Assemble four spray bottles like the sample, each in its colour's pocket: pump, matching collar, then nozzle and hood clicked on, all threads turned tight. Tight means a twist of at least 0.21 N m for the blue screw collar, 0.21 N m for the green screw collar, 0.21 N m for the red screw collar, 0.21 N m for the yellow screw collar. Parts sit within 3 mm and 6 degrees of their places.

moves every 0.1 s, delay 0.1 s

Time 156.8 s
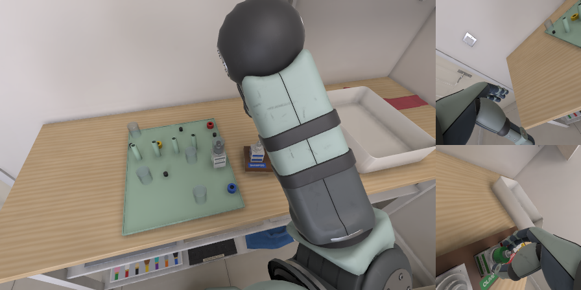C549 R549629357500600499594500535036t512515605i520563605m505563605r492534555e508526304 L373602269501600500554499416081t513510603i518411604m503411605r489410602e435511233 E467548

Rt500505500i500496500m500497500
Rt500508500i500493500m500493500
R501499499500501501500t500511500i500490500m500490500
Rt500506500i500495500m500495500
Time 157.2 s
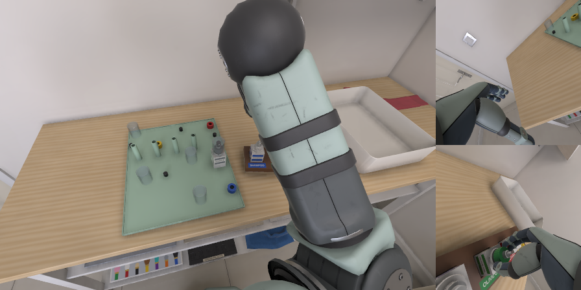C549 R549629357500600499594500534026t512520605i520559605m505559605r492534555e508526304 L373602269501600500554499416081t513510603i518411604m503411605r489410602e435511233 E467548

Rt500502500i500499500m500499500
Rt501513496i499495498m500496498r500500499
Rt503523492i498490497m500491496r500500497
Rt504529488i498486495m500487494
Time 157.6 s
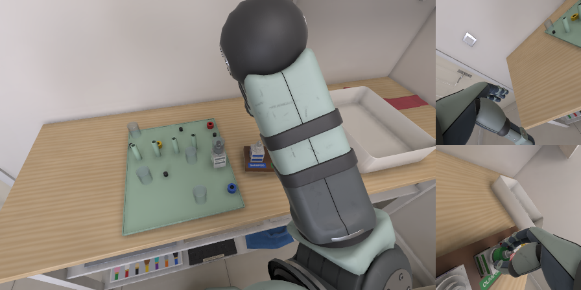C549 R549629357499600499594501534022t512522605i520557605m505557605r492534555e508526304 L373602269501600500554499416081t513510603i518411604m503411605r489410602e435511233 E467548

R500500499501507500500
R500501499501519500500t503528489i498484495m499485494r500500498
R500501499500528500500r500500498
R501502499500530500500t506528489r500500498
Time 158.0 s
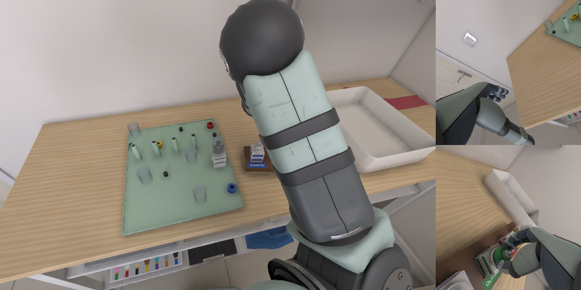C549 R549629357500600500599500516020t509523604i521555605m505557605r492534552e508527305 L373602269501600500554499416081t513510603i518411604m503411605r489410602e435511233 E467548

R501502499500527500500
R501501498499524501500t512528489i497487496r500500498
R501501497499519501500
R501501498500514500500t516528489r500501498
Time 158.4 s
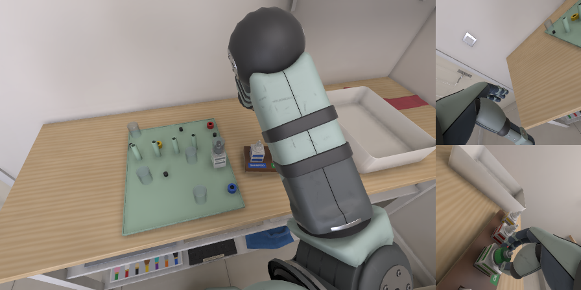C549 R549629357500600500598500478018t504524604i521555605m505556605r492534550e511530310 L373602269501600500553499416081t513510603i518411604m503411605r489410602e435511233 E467548

R500500499500509500500
Rt517528489i496486495r500501499
hold
Ri496482493m500492496r500501499
